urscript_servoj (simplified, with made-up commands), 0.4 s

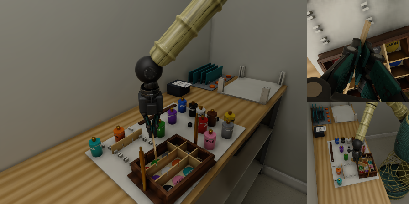R joints 139 -5 40 103 -31 -45 91, 645 148 994, 1 1 -100, -55 -84 -1, 3. Torso joints 624. Base. Camera 187 482 1390, 71 -54 -44, -63 -78 -6
servoj([2.4212, -0.0916, 0.6928, 1.7932, -0.5496, -0.7769, 1.5876])
rq_move(248)
set_torso([0.624])
set_base([0.000, 0.000, 0.0000])

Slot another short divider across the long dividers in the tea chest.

servoj([2.4256, -0.0385, 0.7632, 1.8850, -0.6558, -0.7774, 1.4006])
rq_move(255)
set_base([0.000, 0.000, 0.0002])
